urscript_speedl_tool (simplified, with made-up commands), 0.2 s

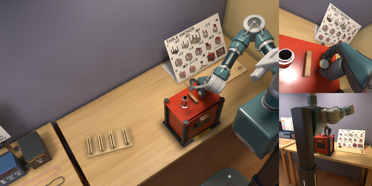R 217 1220 869, -1 100 -1, -14 1 99, 28, tips 15 26 124, 24 68 125, 6 69 125, -10 43 56, -22 42 51. Base. Camera 1477, -7 81 59, 100 9 0

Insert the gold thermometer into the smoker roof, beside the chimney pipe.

speedl(in_tool([0.000, -0.005, 0.022, 0.00, 0.00, 0.00]), a=5)
rq_move(219)
set_thumb([0.000, 0.000, 0.000])
set_index([0.000, 0.000, 0.000])
set_middle([0.000, 0.000, 0.000])
set_ring([0.000, 0.000, 0.000])
set_little([0.000, 0.000, 0.000])
set_base([0.000, 0.000, 0.00])
